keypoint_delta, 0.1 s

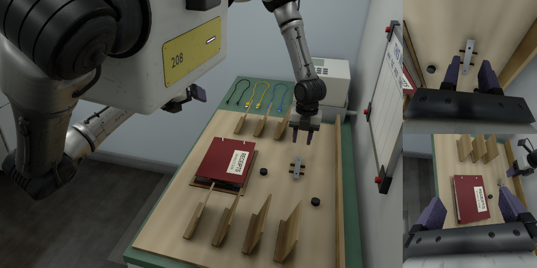R -48 436 904, 55 55 63, 83 -47 -31, 94. L 328 608 955, -1 100 1, 95 1 -32, 34. Base. Camera 721, -1 52 85, 100 2 0

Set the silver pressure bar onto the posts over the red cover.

R500500500 L500507500 B500500500
